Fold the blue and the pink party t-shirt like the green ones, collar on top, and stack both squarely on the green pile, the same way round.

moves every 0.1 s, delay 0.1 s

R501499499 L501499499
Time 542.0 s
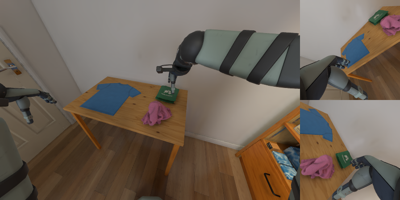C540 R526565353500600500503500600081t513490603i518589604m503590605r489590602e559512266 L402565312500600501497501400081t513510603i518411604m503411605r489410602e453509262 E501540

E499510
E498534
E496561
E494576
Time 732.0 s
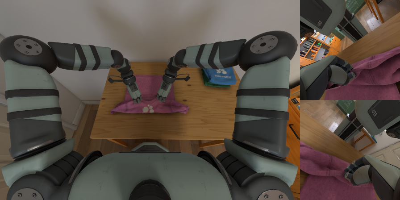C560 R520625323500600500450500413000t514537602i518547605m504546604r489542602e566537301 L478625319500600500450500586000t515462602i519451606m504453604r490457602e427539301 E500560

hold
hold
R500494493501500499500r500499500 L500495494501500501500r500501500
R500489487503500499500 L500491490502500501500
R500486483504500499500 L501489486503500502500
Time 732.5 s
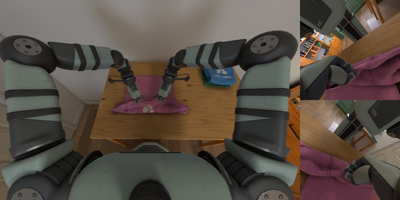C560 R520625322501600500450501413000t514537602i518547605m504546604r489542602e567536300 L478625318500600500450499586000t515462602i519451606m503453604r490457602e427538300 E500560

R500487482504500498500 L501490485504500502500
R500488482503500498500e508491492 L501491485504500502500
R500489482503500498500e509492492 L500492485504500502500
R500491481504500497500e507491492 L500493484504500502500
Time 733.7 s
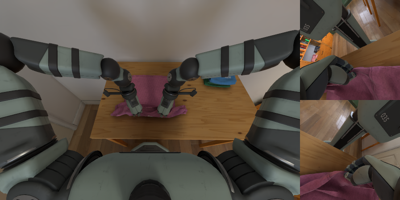C560 R520619298510598518452521415000t514537602i518547605m504546604r489542602e576525291 L479621299490598518451480585000t515462602i519452606m503453604r490458602e420530293 E500560

R500509480504500498500 L501508482504500502500
R499510482504500498500 L501508483503500502500
R499510484503500498500 L501508485503500502500
R500510485503500499500 L501509487503500502500
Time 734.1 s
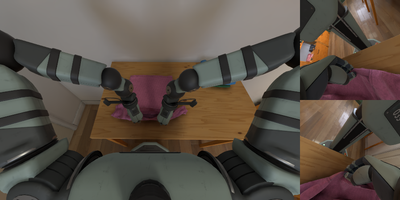C560 R520623291514596524452528416000t514537602i518547605m504546604r489542602e573524291 L478624292486596523452473583000t515462602i518452606m503453604r490458602e422529293 E500560

R500510486503500499500 L501510488503500502500
R500511487503500498500 L500510488503500501500
R500511488503500498500 L500509489503500501500
R500511489503500499500 L500510491503500502500
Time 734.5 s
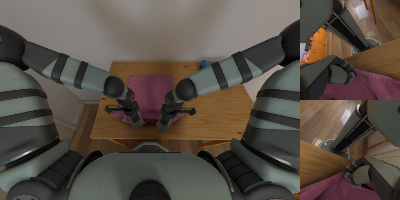C560 R520627285516595528453532418000t514537602i518547605m504546604r489542602e569524293 L478628287484595528452468582000t514462602i518452606m503453604r490458602e425530295 E500560

R500511490502500499500 L501510492
R501511491502500499500e492508508 L501509492502500501500
R500509494502500499500e493508507 L500508493502500501500
R500505496 L500505496
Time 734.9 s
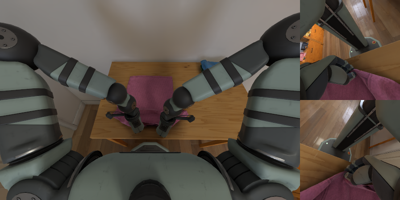C560 R520632281518593532454536419000t514537602i518547605m504546604r489542602e565527295 L479633284482593531453464581000t514462602i518452606m503453604r490458602e429531297 E500560

hold
hold
hold
hold
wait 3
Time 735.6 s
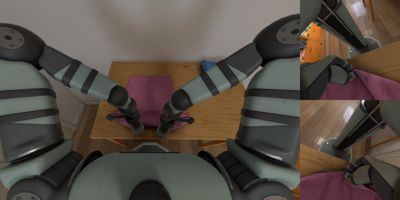C560 R520634280518593532454537419000t514537602i518547605m504546604r489542602e564528296 L479634283482593532453463580000t514462602i518452606m503453604r490458602e430532298 E500560

R500500498t501512495i499489496r500501500 L500500498501500500500t500488495r500499500
Rt500504498i499495498m500502500r500505500 Lt499496498i499505497m500499499r499495500
R500499498t499491501i499505499m500508500r500509500 L500499498t499509501i499496499m500493500r500491500
R500499498t498484502i499510500m500512501r500512500 L500499498t498517502i499491500m500490501r500488500
R500499498t499483502i499511500r501508499 L500499498t499518502i500490500m500490501r501492500
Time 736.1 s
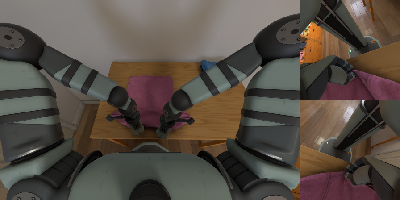C560 R520634280518593532454537419000t514536602i518548605m504548604r489546602e564528296 L479634283482593533453463580000t513463602i518451605m503451604r489454602e430532298 E500560

R500499498t499489502i500507501r500509500 L500499498t499511502i500493501m500495501r500492500
R500499498t500496500 L500499498t500504500i500498500
Rr500504500 L500499498
R499500498 L500499498
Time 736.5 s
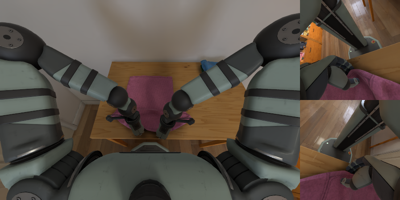C560 R520633280518593532454537419025t512521605i518558606m504558605r489557602e564527296 L478634282482593533453463580025t512479605i518442605m503442605r490443602e430532298 E500560

R500500497 L500500497499500500500
R500500494498500501500 L500500494497500499500e493507503
R501500492495500503500 L499501492495500497500e488510503
R501501491493500504500 L499501490493500496500
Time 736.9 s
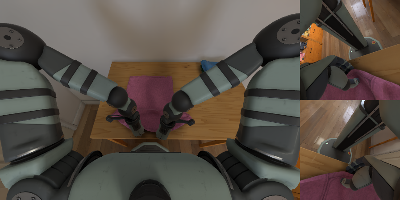C560 R520633279518593531454536419024t513521604i518558606m504558605r490558602e564528297 L479634281482593531453464581024t513479604i518442605m503442605r490442602e429533298 E500560

R501501490492500505500 L499501490492500495500
R502500491491500505500 L498501491492500495500
R503500492491500505500 L497500491492500495500
R503500494491500505500 L497500493491500495500
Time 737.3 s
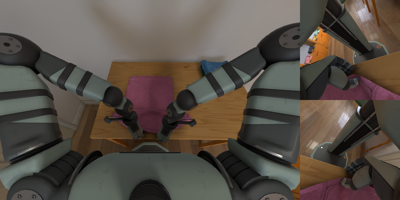C560 R520634274511597520452523415024t513521604i518558606m504558605r490558602e571532297 L478634277489597520451477584024t513479604i518442605m503442605r490442602e423537298 E500560

R503500495491500505500 L496500494491500495500
R504498497492501505500 L496499497492500495500
R506496499493501504500 L494496499493499496500
R508490500495501503500 L491490499495499497500
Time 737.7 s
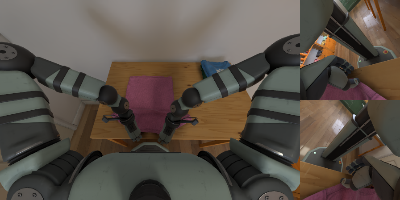C560 R522634272504600507450508414024t513521604i518558606m504558605r490558602e579536297 L477634274496600507450492586024t513479604i518442605m503442605r489442602e415541297 E500560

R511485501497502502500 L488484500497498498500
R514482501498503501500 L486482500498497499500
R516483503498505501500 L485483501498496499500
R516486506499509500500 L484486503498493499500
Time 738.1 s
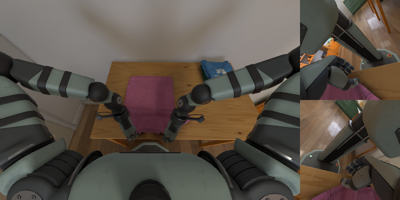C560 R526629273500600501448501415024t513521604i518558606m504558605r490558602e588534291 L472629274500600501447499585024t513479604i518442605m503442605r489442602e407539291 E500560

R516488509500512499500t500499501m500501500r500501500 L484488505499491500500t500501500i500499500m500499500r500499500
R516488512500514500500 L484489508500490501500
R517489516500514500500t500499500i500501500 L484489511500489501500
R517490520500514500500e522507478 L484489514500489500500
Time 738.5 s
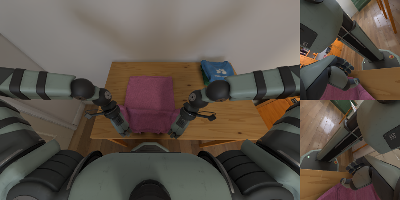C560 R533623277500600500434500425026t512520605i518558606m504558605r490559602e601534280 L466623277500600500437500578026t513480604i518442605m503442605r489441602e396539281 E500560

R517490523500514499500e518507481 L484490516500489500500i500499500m500499500r500499500
R517490526500513499500 L484491519500490500500
R517491528500513500500t500499500i500501500m500501500r500501500 L484491521500490500500t500501500
R517493530501513500500 L483492522500490501500
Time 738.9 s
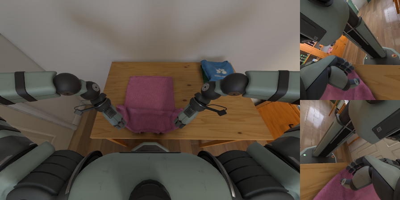C560 R540618287500600500420500440027t513520604i518559606m504559605r490559602e609536272 L459619284501600500425501567027t513480604i518441605m503441605r489440602e389540273 E500560

R517494531501512500500 L484493522500491501500
R517494531500511500500 L485495523500491500500
R516494532500511499500 L485496523500491500500i500499500m500499500r500499500
R515495532500511499500 L485496523500492500500e499503501
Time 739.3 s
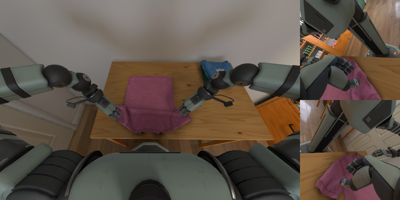C560 R548616300499600500411499455028t512519604i518560606m504560606r490560602e611537269 L452616295500600500417500555028t512481604i518441605m503440605r489440602e386541269 E500560

R515496530500510500500 L486496523500493500500e500502503
R515497529501509500500 L487497522500493500500
R513498527501508500500 L488498519500494501500
R507499516500505500500 L493499511501496501500
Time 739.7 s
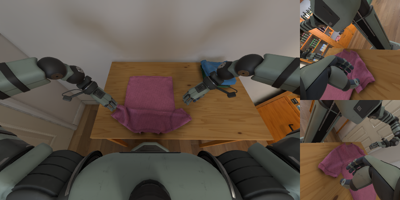C560 R555614314500600500405500469028t512519604i518560606m504560606r490560602e610537270 L446615305501600499411501545029t512481604i518440605m503440605r489439602e386542269 E500560

R502499505 L498499503
hold
L500499499
hold
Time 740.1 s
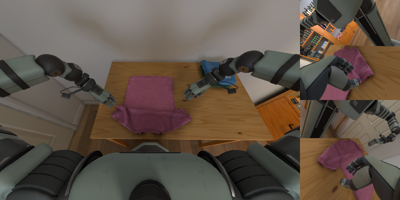C560 R556614318500600500404500474028t512519604i518560606m504560606r490560602e609537272 L444614308500600500409500542029t512481604i518440605m503440605r489439602e386541269 E500560

hold
hold
L500500499
hold
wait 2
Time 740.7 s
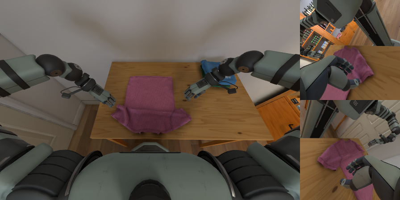C560 R556614318500600500404500474028t512519604i518560606m504560606r490560602e609537272 L444615308500600500409500542029t512481604i518440605m503440605r489439602e386541269 E500560

R499500508500503500500 L510499499500498500500
R498500517500505500500 L519499498500497500500
R497500521500506500500 L523500498500496500500
R496500522500506500500 L524500499500495500500t500501501
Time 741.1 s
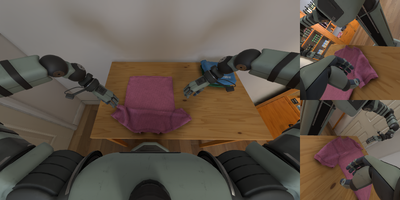C560 R556614323500600500402500478028t512519604i518560606m504560606r490560602e608537274 L450614308500600500408500539029t512481604i518440605m503440605r489439602e387541271 E500560

R495500522501507500500 L526499498500495499500
R495500522501507500500i500499500 L528499497500495499500t500501500
R495500523500508500500 L529500497500495500500
R495501524500508500500t500501500m500499500r500499500 L530500498500495500500
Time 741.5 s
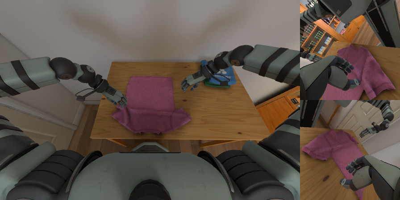C560 R554615333500600500401500488028t512519604i518559606m504560606r490560602e604538279 L461615307500600500405500532030t512482605i518440605m503440605r489439602e389541274 E500560

R495502524501508500500e491509515 L531500498500494500500
R494502524501509500500 L533500497500494500500
R494501523500509500500 L534500496500494499500e515501518
R493501523500509500500i500499500r500499500 L534500497501494499500e517501518
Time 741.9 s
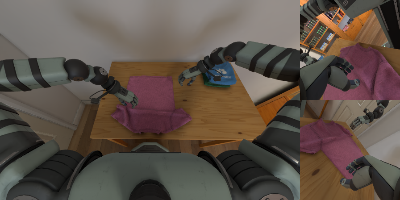C560 R551615344500600500400500501026t513520604i518559606m504559605r490559602e601541285 L475615306499600499403500524030t512482604i518440605m503440605r489439602e395540281 E500560

R492502522500509500500 L535500497501493500500e521499519
R492503522501508501500 L536500496500493500500
R492503521501507501500 L538500496500493499500
R491504521500506500500 L538501497500493499500
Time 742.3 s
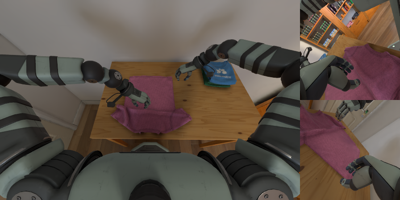C560 R548617354500600500401500514026t513520604i518558606m504559605r490558602e596543290 L490615305500600500401500514030t512482604i518440605m503440605r489439602e404539289 E500560

R489505522500505500500 L539501497500493500500
R487505522501505500500 L540501496500493500500
R487506520501505500500 L542502495500493499500
R488507519500506500500 L544503495500493499500
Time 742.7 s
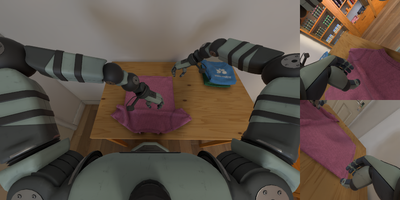C560 R543619364500600500402500522026t513520604i518558606m504559605r490558602e589547296 L507616304500600499400500504030t512482604i518440605m503440605r489439602e418537296 E500560

R489507517500506500500 L544504494501493500500e543503514
R489507514501505500500 L544504495501493500500
R491507511501505500500 L543505495500494500500
R493506508500505500500 L540505494500494499500
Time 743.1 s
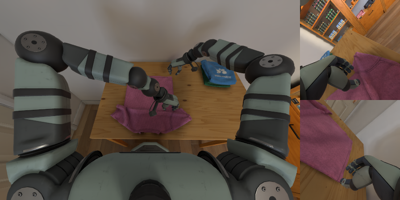C560 R539623371500600500404500529026t513520604i518558606m504559605r490558602e583551301 L527618302500600500400500493030t512482604i518440605m503440605r489439602e437537302 E500560

R495506505 L536506495500493499500
R496505502501502500500 L532506496500493500500
R497505500 L527507496500494500500
R497505500 L522507496501494499500
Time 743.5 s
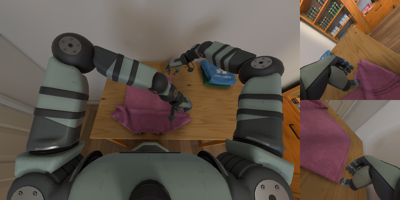C560 R537625374500600500406500534026t513520604i518558606m504559605r490558602e580553303 L542621300500600499401499484030t512482604i518440605m503440605r489439602e454539303 E500560

R497505501 L517507497501495499500e519510501
R497505500 L514507498500497500500
R498505500 L512508498500498500500
R499505499 L510508498500498500500
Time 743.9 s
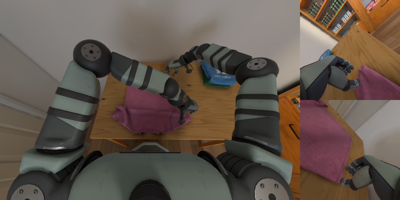C560 R536628374500600500406500534026t513520604i518558606m504559605r490558602e579555304 L550625299500600500403500478030t512482604i518440605m503440605r489439602e463542303 E500560

R499503499 L508508498500498500500
R498503499 L507509498
R498503499 L505509499501498500500
R499503499 L503508499
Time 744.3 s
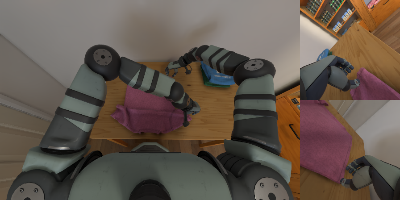C560 R536630375500600500406500534026t513520604i518558606m504559605r490558602e579557304 L553629299500600500403500475030t512482604i518440605m503440605r489439602e468545302 E500560

L501504499
hold
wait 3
R499500498
R498500498 L498499498
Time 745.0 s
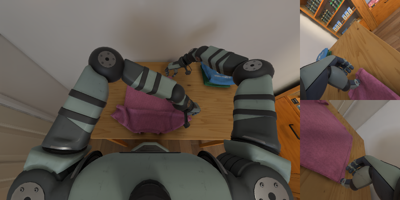C560 R536631375500600500406500534026t513520604i518558606m504559605r490558602e579557304 L554631299500600500403500474030t512482604i518440605m503440605r489439602e470546302 E500560

hold
hold
hold
R499500498 L499501499
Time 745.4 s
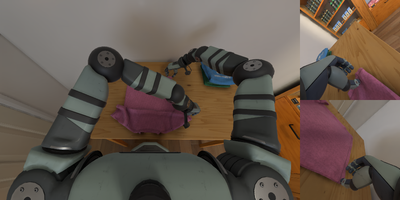C560 R536631374500600500406500534026t513520604i518558606m504559605r490558602e579557304 L554631299500600500403500474030t512482604i518440605m503440605r489439602e470546302 E500560

R499502498 L499503499
R500504498 L498505498
R500505498 L498506498
R499505497 L498507498
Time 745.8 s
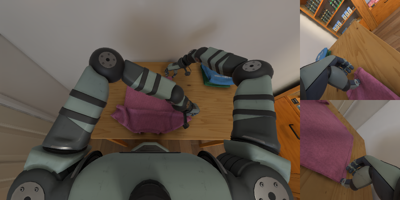C560 R536633374500600500406500534026t512520604i518558606m504559605r490558602e579558305 L554632298500600500403500474030t512482604i518440605m503440605r489439602e470547302 E500560

R499505497 L498507498
R499505498 L498506498
R499505498 L498506498
R499505498 L498505498
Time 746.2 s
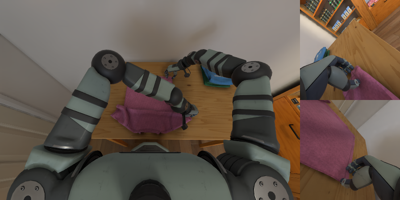C560 R536635374500600500406500534026t513520604i518558606m504559605r490558602e579559305 L553635298500600500403500474030t512482604i518440605m503440605r489439602e471549303 E500560

R500504497 L498504498
L499502498
hold
L499500499
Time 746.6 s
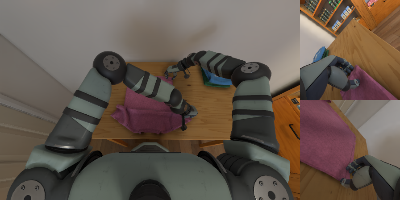C560 R536637373500600501406499534026t512520604i518558606m504559605r490558602e579560305 L553637298500600500403500474030t512482604i518440605m503440605r489439602e471550303 E500560

hold
R499500499t500501500i500499500m499498500r500499500 Lt501499500i500501500m500502500r500502500
Rt500503499i500496499r500496500 L498500499t501497500i500502500r500504500
R498500499t501510498i500493498m500497499r500494500 L497500499t501489498i500506499m500504499r500506500
Rt501517495i500489497m500495498r500494500 L497500499t502482495i500510497m500505498
R498500500t502517495i500490497m500495498 L497500499t502482495i500511497m500506498r500504500
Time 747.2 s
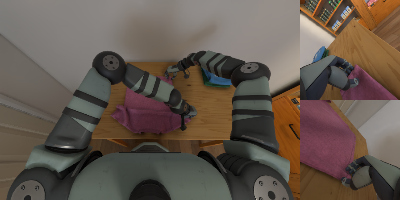C560 R535637373500600500406500534016t513526603i518553604m503556605r490554602e579560305 L552637298500600500403500474020t513476603i518443605m503443605r489444602e471550303 E500560

R498499500t501512496m500496499r500497500 Lt501487496m500505499r500503500
R497499499t501507498i499495499m500496500r500497500 L497499498i499505499r500503500
L497499498t500495499i499504500m500503500r500503500
R498499499t501506498i500494499m500497500r500497500 L497499498t500495498i500505499m500504499r500503500
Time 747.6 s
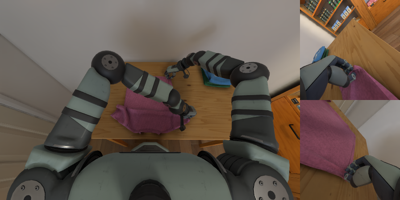C560 R535637373500600500406500534001t514536601i517548603m503551604r490550602e579560305 L551637297500600500403500474002t514464600i517451603m503448604r489448602e470550303 E500560

Rt500504499i500495499r500497500 Lt501494498i500506499r500503500
Rt500501500i500497499r500497500 Lt500495499i500505499m500503500r500503500
R499499499t500502500i500496499 Li500506499m500503500r500503500
Rt501509497i500493497m500497499r500498500 Lt501492497i500507497m501504499r500503500
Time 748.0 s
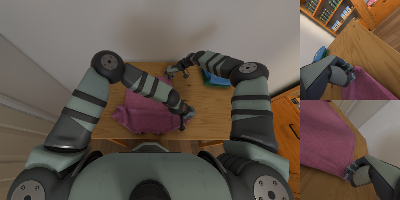C560 R535637374500600500406500534000t514535601i517547604m503550604r490546602e578560305 L551637297500600500403500474001t514464601i517451604m503450604r489451602e470550303 E500560

Rt501510496i500492497 Lt501490496i500508497m501505499r500503500
Rt501510496m500496499 Li499509497
Rt501510496i499491497
Lm500504498
Rt501511496m501496499r500499500 Lt501489496i500510497r500501500
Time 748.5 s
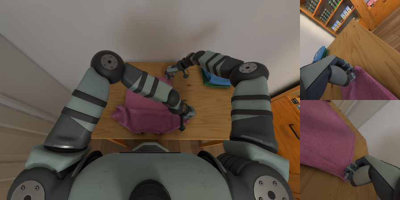C560 R535637374500600500406500534000t514536602i518547604m503548604r490545602e578560305 L551637297500600500403500474000t514464602i517452605m504452604r489455603e470550303 E500560

Ri499490497 Lm500505499
Rt501512495r500498500 Lr500501500
Rm500495498 Lt500488495i499510496m500505498r500502500
Rt501513495i500489496 Lt500487495i499511496m500505498
R498498499500500499500r500499500 L498496500500500499500
R497496499500500498500 L496491499500500498500m500505498
R496493499500500497500t501514494m500495498r500499500 L494486499500500498500t500487494m500505498r500501500
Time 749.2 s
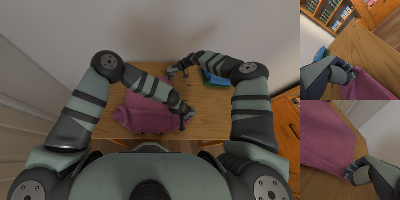C560 R535637374500600500406500534000t514535603i518546605m503548604r490543602e578560305 L551637297500600500403500474000t515463602i519452605m504453605r489457603e469549304 E500560

R496491498500500496500i498489495r500499500 L494484499500500498500i498512495e487495502
R496491498500500496500 L494484499500500497500
R496491499500500497500t501514494m501496499r500499500 L494484499500500497500
R496492499500500497500 L494484500500500497500
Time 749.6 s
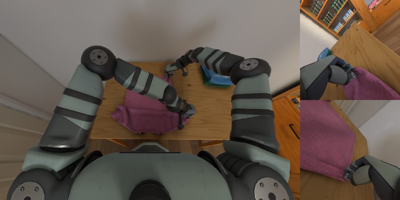C560 R533633374505600500406505534000t514536603i518546605m503546604r490542602e576556305 L549630297504600500403504474000t514463602i518452605m503455604r489458603e464546304 E500560

R497493499500500497500 L494486499t501487494
R497495499i499488495 L496491499500500499500
L498496499
hold
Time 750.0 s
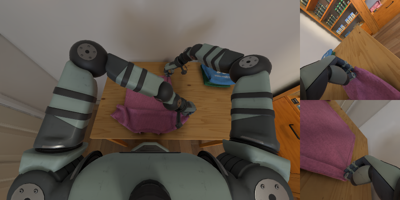C560 R533631374509600500406508534000t513536603i518546605m504546604r490541602e574554305 L547625297507600500404506474000t514463602i517452605m503455604r489458603e460543304 E500560

hold
hold
R499499498
hold
R498498499500500498500 L496495499500500499500
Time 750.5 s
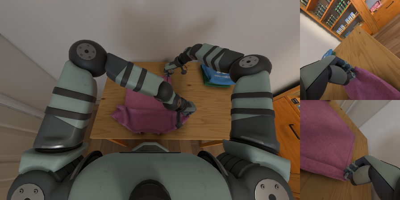C560 R532631374509600500406508534000t514536603i519546605m504546604r490541602e574554305 L547625297507600500404506474000t514463602i517452605m503455604r489458603e460543304 E500560

R496496499500499497500 L492488499500501497500
R493494499500499496500 L488482499501502496500
R492494498500499495500 L485481499501503497500
R492495498500499495500 L483482499500503497500
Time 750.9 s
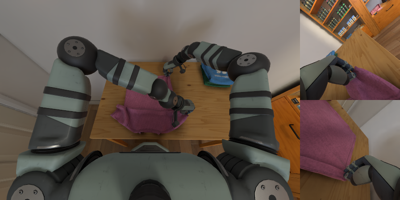C560 R531629374513599500406512533000t514536603i519546605m504546604r490541602e572552306 L544620297511599500403510476000t514463602i517452605m503455604r489458603e455541304 E500560

R492495499500498495500 L482484499500503496500
R491496499500498494500 L480486499501504496500
R490496498500498493500 L477487499501504496500
R490496498500499493500 L473489499501504495500
